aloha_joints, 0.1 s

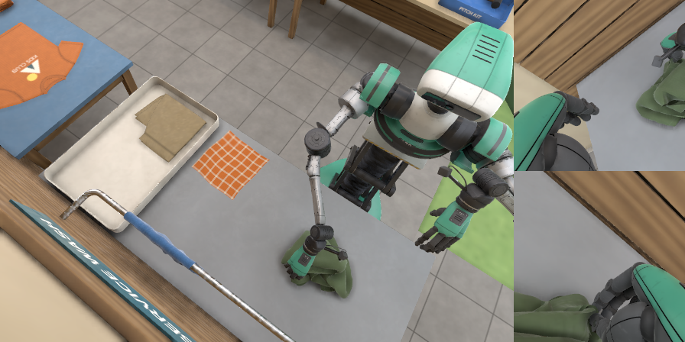R joints 77 17 -76 56 -139 55 -133, 710 -83 65, 7 0 -100, 100 1 7, 0, tips 16 47 120, 20 59 125, 5 53 123, -12 52 122, -28 54 109. L joints 96 52 -54 124 74 -106 63, 433 153 366, 0 0 -100, -100 0 0, 96, tips 15 12 123, 21 -106 124, 4 -106 125, -13 -107 122, -28 -104 102. Torso joints 256. Base. Camera 925 -212 1234, -37 -18 -91, -56 83 6
[1.676, 0.902, -0.936, 2.157, 1.295, -1.858, 1.092, 1.00, 0.015, 0.012, 0.123, 0.021, -0.106, 0.124, 0.004, -0.106, 0.125, -0.013, -0.107, 0.122, -0.028, -0.104, 0.102, 1.341, 0.289, -1.328, 0.975, -2.429, 0.958, -2.314, 0.00, 0.016, 0.047, 0.120, 0.020, 0.059, 0.125, 0.005, 0.053, 0.123, -0.012, 0.052, 0.122, -0.028, 0.054, 0.109, 0.256, 0.000, 0.000, 0.000]

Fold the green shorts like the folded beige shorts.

[1.676, 0.902, -0.936, 2.158, 1.294, -1.859, 1.092, 1.00, 0.015, 0.012, 0.123, 0.021, -0.106, 0.124, 0.004, -0.106, 0.125, -0.013, -0.107, 0.122, -0.028, -0.104, 0.102, 1.364, 0.340, -1.320, 1.073, -2.428, 1.002, -2.289, 0.00, 0.020, 0.072, 0.105, 0.020, 0.037, 0.115, 0.005, 0.048, 0.120, -0.012, 0.052, 0.122, -0.028, 0.054, 0.109, 0.256, 0.000, 0.000, 0.000]
